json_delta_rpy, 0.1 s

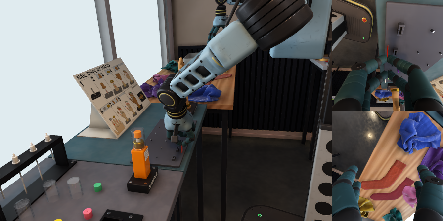R 462 -401 1118, 0 0 -100, 67 74 0, 112, tips 19 -66 131, 19 66 131, -19 66 131, -19 -66 131. L 324 345 895, 15 -44 -88, 95 32 0, 0, tips 18 5 130, 19 -7 131, -19 -5 130, -19 5 130. Base. Camera -27 976 1275, 51 -78 -36, -85 -52 -7

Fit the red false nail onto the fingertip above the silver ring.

{"left": {"position": {"x": 0.5, "y": -1.0, "z": 5.3}}}
